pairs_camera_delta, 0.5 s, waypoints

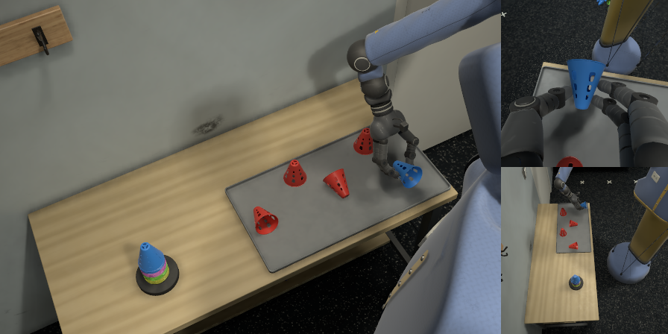R 439 -4 1768, 36 86 37, -85 47 -25, 36, tips 0 -32 176, 15 31 178, -15 22 177. Base. Camera 1570, -8 -59 -80

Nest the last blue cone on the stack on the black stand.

position x=-176 y=+29 z=-68 rotation rx=+14.3 ry=-18.9 rz=+4.5 grip=-15 thumb thumb_x=+0 thumb_y=+8 thumb_z=-2 index index_x=+0 index_y=-7 index_z=-1 middle middle_x=+0 middle_y=-7 middle_z=-2
